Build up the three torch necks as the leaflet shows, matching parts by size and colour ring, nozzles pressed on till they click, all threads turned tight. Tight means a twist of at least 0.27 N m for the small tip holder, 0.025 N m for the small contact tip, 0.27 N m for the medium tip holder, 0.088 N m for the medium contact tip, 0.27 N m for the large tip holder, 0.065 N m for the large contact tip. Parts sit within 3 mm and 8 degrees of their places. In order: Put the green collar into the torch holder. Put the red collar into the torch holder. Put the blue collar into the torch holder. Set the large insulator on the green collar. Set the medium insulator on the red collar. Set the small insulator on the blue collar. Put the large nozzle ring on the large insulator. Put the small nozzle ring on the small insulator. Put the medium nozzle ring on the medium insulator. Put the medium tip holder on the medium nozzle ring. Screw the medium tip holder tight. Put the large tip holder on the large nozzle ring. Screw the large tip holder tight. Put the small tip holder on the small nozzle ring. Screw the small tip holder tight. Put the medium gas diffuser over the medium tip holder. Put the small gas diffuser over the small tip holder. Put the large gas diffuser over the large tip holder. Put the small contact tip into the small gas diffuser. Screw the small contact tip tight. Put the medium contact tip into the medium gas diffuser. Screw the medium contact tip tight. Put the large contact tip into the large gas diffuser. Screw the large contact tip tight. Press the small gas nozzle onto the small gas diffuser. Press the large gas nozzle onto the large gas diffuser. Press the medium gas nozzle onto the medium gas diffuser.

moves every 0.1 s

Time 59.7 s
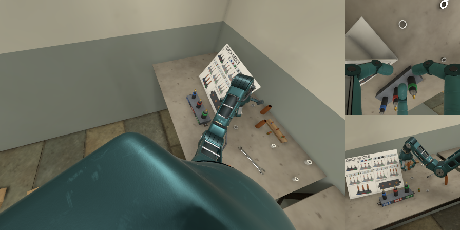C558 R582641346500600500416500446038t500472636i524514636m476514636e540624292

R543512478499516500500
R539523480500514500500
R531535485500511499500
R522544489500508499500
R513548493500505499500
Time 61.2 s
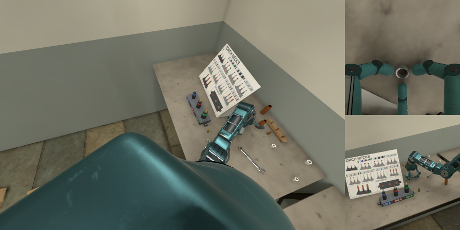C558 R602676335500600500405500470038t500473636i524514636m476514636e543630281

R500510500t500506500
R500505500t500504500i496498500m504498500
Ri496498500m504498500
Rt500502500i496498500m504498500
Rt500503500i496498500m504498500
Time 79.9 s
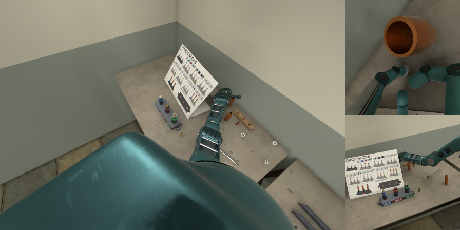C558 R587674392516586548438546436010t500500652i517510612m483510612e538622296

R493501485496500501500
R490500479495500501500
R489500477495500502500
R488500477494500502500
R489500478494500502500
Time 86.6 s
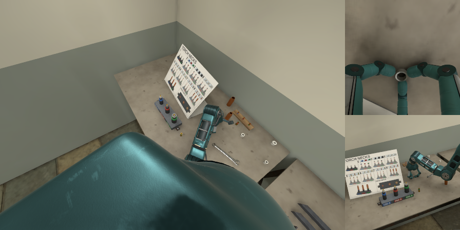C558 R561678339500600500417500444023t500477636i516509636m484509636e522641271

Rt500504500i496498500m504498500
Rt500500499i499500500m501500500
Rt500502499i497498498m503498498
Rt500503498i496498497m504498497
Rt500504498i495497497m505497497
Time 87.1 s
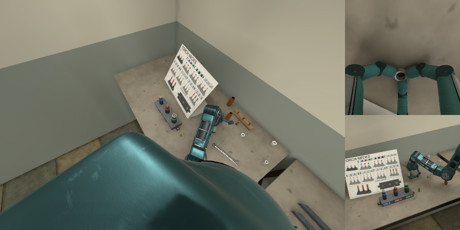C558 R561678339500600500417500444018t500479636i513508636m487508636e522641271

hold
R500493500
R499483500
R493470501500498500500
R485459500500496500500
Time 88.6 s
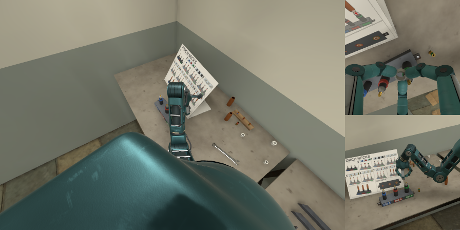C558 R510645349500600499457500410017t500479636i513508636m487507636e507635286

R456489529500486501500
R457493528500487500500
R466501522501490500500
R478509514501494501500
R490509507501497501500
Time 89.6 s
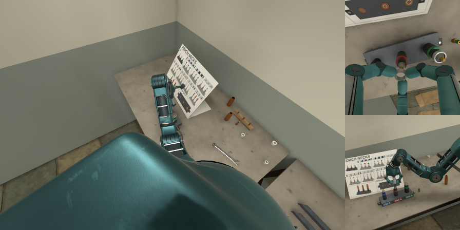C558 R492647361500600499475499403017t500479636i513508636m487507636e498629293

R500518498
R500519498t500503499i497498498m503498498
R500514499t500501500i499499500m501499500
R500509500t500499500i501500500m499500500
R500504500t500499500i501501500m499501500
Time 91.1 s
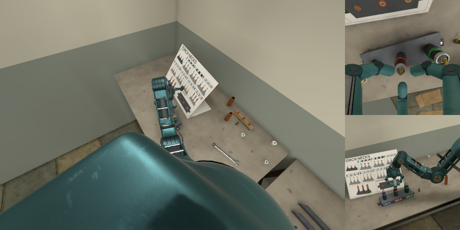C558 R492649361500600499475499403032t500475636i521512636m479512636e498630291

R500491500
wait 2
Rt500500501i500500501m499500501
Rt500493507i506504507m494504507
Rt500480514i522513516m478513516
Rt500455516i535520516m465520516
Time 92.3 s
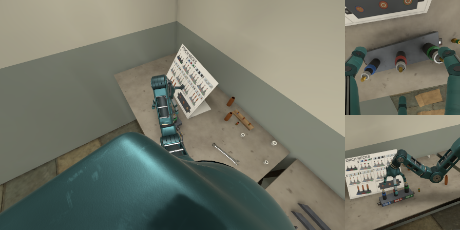C558 R492648361500600499475499403148t500416653i572542653m427542653e498629293

R507493502501503499500t500506500i498499500m502499500
R514486505502506497500t500514500i493496500m507496500
R520481507503509496500i490494500m510494500
R523478508504510495500t500509499i491495499m509495499
R524476507505511495500t500505499i491495499m509495499
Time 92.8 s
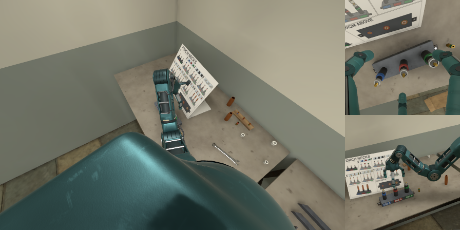C558 R501639364506600504462506408124t500431653i561535653m439535653e499627296

R524475505505512496500t500504500i491495500m509495500
R524475504505512496500t500504500i490494500m510494500
R523474503505512497500t500506500i489494500m511494500
R523475502505513498500t500507500i490494500m510494500
R525475502505514499500t500508500i490494500m510494500
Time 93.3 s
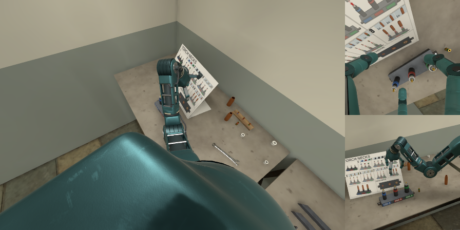C558 R513626366513599511444516419098t500438652i548528652m452528652e501622302

R525476501505514499500t500508500i490494500m510494500
R525476501506514500500t500508500i490494500m510494500
R526477500506515501500t500508500i490494500m510494500
R528477500505515501500t500509500i490494500m510494500
R529479500505514502500t500512500i489494500m510494500
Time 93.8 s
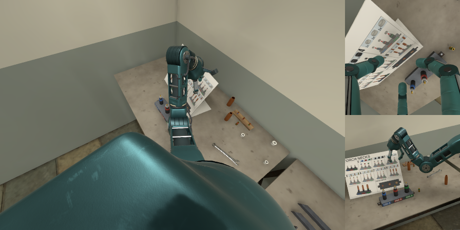C558 R529612366515597517422523442064t500453653i532518653m468518653e506615308

R530482500505514502500t500512500i489494500m511494500
R531484499504514502500t500512500i489494500m511494500
R532485499504514502500t500512500i495497500m509495500
R533488499503513502500t500512500i495497500m505497500
R534490499502512502500t500512500m503498500
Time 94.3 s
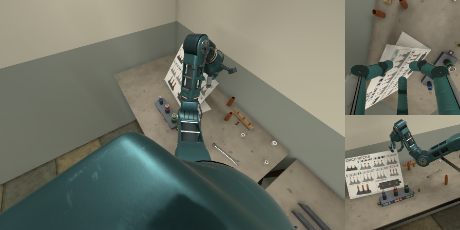C558 R546604366516597520409522465033t500472653i521512653m481511653e516609312

R534492499501511502500t500507498i489493496m510494496
R535494499500511502500t500502500i498499500m501500500
R535498498500510502500t500503499i496498498m503498498
R535500498500510502500t500513495i487493493m513493493
R535504497499509502500t500501500i503502501m497502501
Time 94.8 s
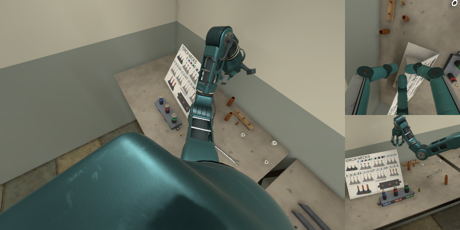C558 R565603365515597517403518484008t500484649i509505648m491505648e528603314

R534507497498509503500t500498502
R533513497498508504500
R531516497498508504500
R529520496498508504500
R526523496498507504500
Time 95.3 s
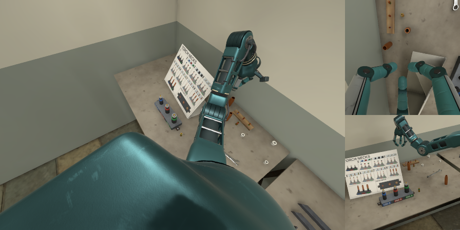C558 R582611363510599511401510498026t500479653i518510652m482511652e538601312

R523526495498507504500
R521528494498507504500
R519529492499507504500
R517529491499507504500
R516530491499507503500
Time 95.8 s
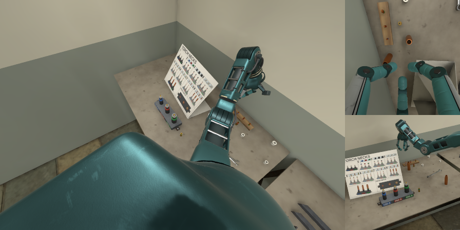C558 R591625359503600507401503510026t500479653i518511652m482511652e545603307

R515530490499507503500
R514530488498508502500
R513529487498508502500
R512530486499507501500
R512529485499508501500
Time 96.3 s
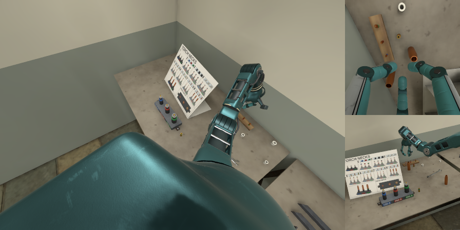C558 R599643352500600504403499525026t500479653i518511652m482511652e548607302

R511529484498508501500
R511528483498508500500
R511529483498507499500
R510528483498507499500
R507525487499505500500
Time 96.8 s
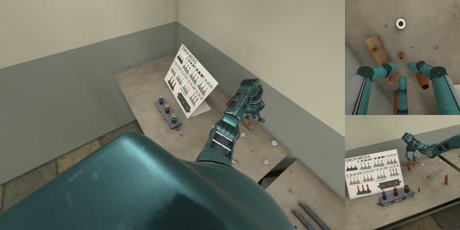C558 R605659343500600500408500538026t500479653i518511652m482511652e550612297

R504521492499503500500
R502512496
hold
hold
hold
R499510499
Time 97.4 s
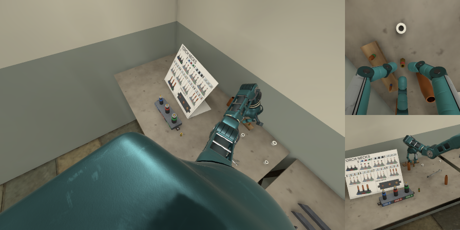C558 R606663341500600500408500540026t500479653i518511652m482511652e550613296

R499519499500501500500t500503500i498499500m502499500
R500519500t500506500i496498500m504498500
R500513500
R500507500t500506500i496498500m504498500
Rt500506500i496498500m504498500
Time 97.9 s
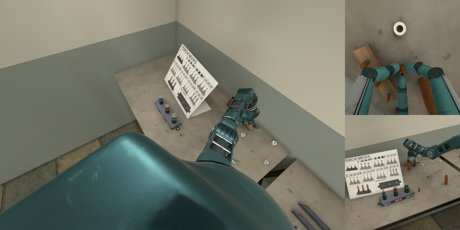C558 R606671341500600500409500541017t500484653i515509652m485509652e550614295

Rt500506500i496498500m504498500
Rt500506500i496497500m504498500
Rt500506500i495497500m504497500
R500494500t500502499i497499499m502499499
R499485500t500505497i493496496m507496496
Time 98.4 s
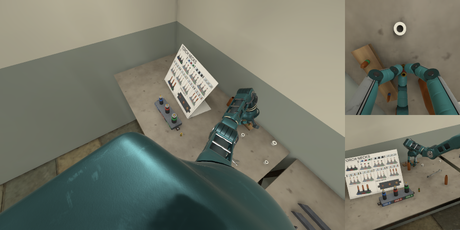C558 R606670341500600500409500541007t500491654i511507654m488507654e550614296

R493474498500498500500t500508495i489494493m511494493
R485465497500495500500t500509495i489494493m511494493
R472467495500491500500i489494493
R461475492500487500500
R453486491500485500500t500507496
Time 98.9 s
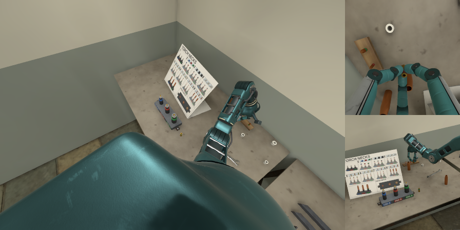C558 R595655339501600500404500529005t500492652i511506652m489506652e543621293

R450493491499484501500
R450498492499483501500
R451500493499482501500
R454501496499482501500
R457500499500483501500
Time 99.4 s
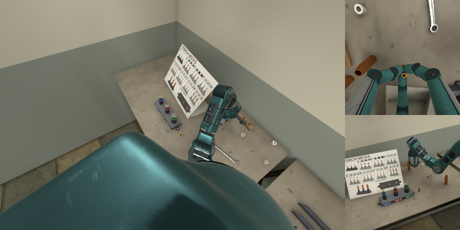C558 R568653335501600500400501498005t500493652i511506652m489506652e529633285

R460500503500483500500
R463501506499483500500
R467501509499483501500
R469500511500483501500
R471501513500482501500
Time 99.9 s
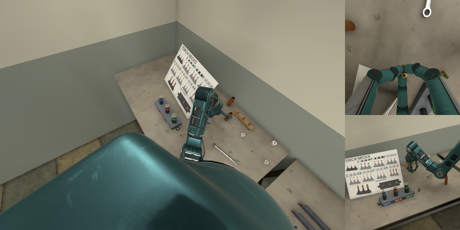C558 R549653339501600500406500466005t500493652i511506652m489506652e520636283

R472502513500483501500i488494493m511495494
R477505511500486500500i488494493m511495494
R483508508501490500500i488495493m511495494
R490507504501494501500i488495493m511495494
Rt500506497i488495494m511495495
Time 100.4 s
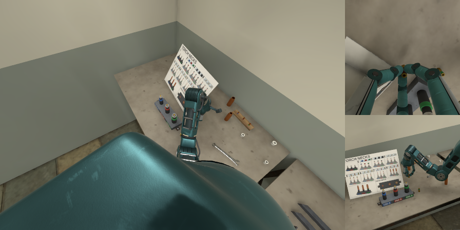C558 R538656344500600500416500445005t500493652i511506652m489506652e515637282

Ri488495494m511496495
R501500501i488495493m511496494
Ri488495493m512496494
Ri488495493m512496494
R500497499i488495494m511496494
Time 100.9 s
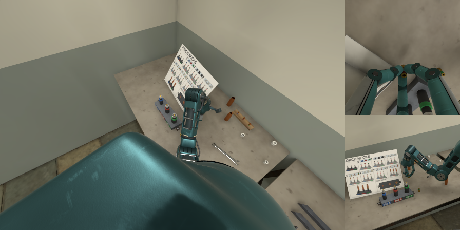C558 R538656344500600500416500445005t500492652i511506652m489506652e515637282

R500491499i488495494m511496494e500491500
R500483500i488495494m512496494e500482500
R500477500i487495493m511496494e500478501
R500475500i487495493m511496494e500478503
R500476500i487495493m512496494e500478503
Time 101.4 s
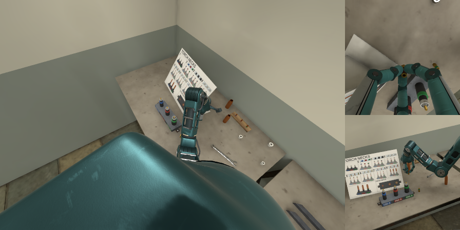C558 R538654344500600500416500445005t500492652i511506652m489506652e515637282

R500479500i487495493m512496494e500479501
R500481500i487495493m512496494e500480500
R500480499i487495493m512497494e500480500
R500480499i487495493m512497494e500480500
R500481500i487495493m512497494e500480500
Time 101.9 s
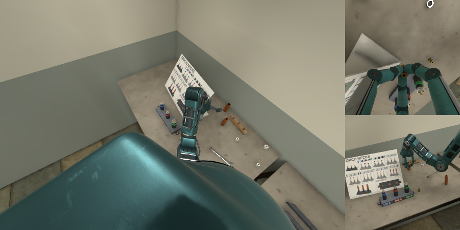C558 R538654344500600500416500445005t500492652i511506652m489506652e515637282

R500482500i487495493m512497494e500480499
R500485500i487495493m512497494e499481497
R500492500i487495493m512497494e499488497
Ri487495493m512497494
Ri487495493m512497494
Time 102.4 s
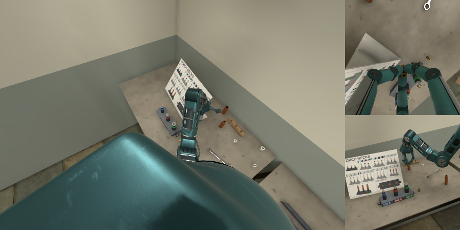C558 R538656344500600500416500445005t500492652i511506652m489506652e515637281

Ri487495493m512497494
Ri487495493m512497494
Ri487495493m512497494
Ri487495493m512497494 B495500493
Rt500505497i487495493m512497494 B483500478
R500499498i487495493m512497494 B468501461
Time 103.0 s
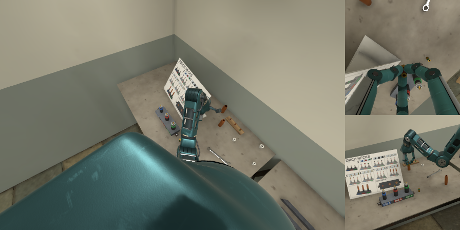C559 R537656344500600500416499445005t500492652i511506652m489506652e514637280

Ri487495493m512497494 B458502450
Ri487495493m512497494 B454502444
R498498497i487495493m512497494 B456502447
Ri487495493m512497494 B464501456
Ri487495493m512497494 B477500472
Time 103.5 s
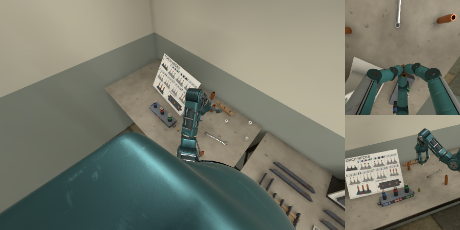C558 R539656345500600501416500445005t500492652i511506652m489506652e517637283

R502502505499500500500i487495493m512497494
Ri487495493m512497494
R502501503i487495493m512497494
Ri487495493m512497494
Ri487495493m512497494
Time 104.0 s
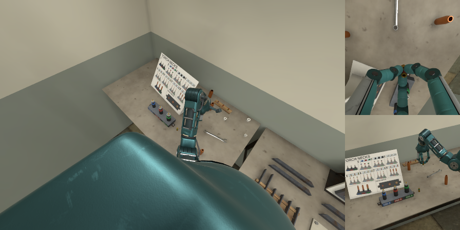C559 R538656344500600500416500445005t500492652i511506652m489506652e515637281

Ri487495493m512497494
Ri487495493m512497494
Ri487495493m512497494
Ri487495493m513497494
Ri487495493m513497494
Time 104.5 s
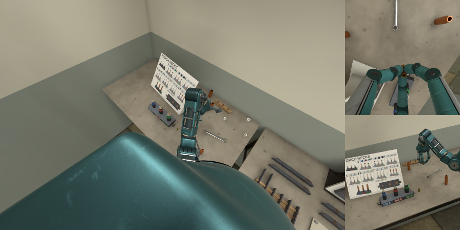C558 R538656344500600500416500445005t500492652i511506652m489506652e515637282

R497500501500499500500i487496493m513497494
R490500504500496500500i487496493m513497494
R483500509500492500500i487496494m513497494
R474501515500487500500i487496494m513497494
R467502519500484500500i487496494m513497494
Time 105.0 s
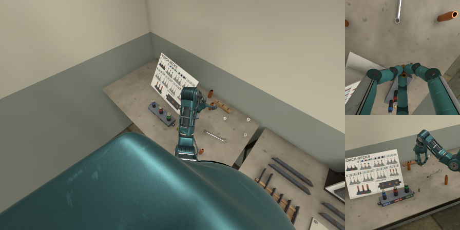C558 R531656348500600500423500436005t500492652i511506652m490506652e513637283

R465502520500483500500t500505498i487495493m513497494
R465502520500483501500i487495493m513497494
R465502520500483501500i487495493m513497494
R465502520500483501500i487495493m512497494
R465501520500483501500i487495493m512498494
